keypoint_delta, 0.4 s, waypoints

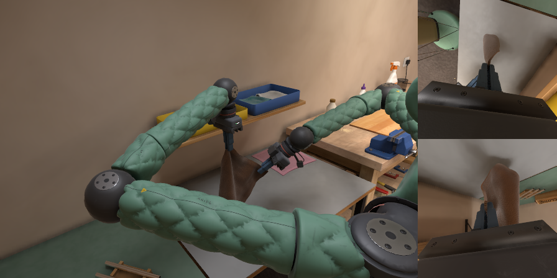R 174 614 958, -72 69 7, 1 12 -99, 3. L 44 463 890, 3 100 -4, -58 5 81, 4. Camera 856, -3 43 90, 100 6 0

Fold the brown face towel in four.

R497466509531532475537530484 L494511484507499492501499500
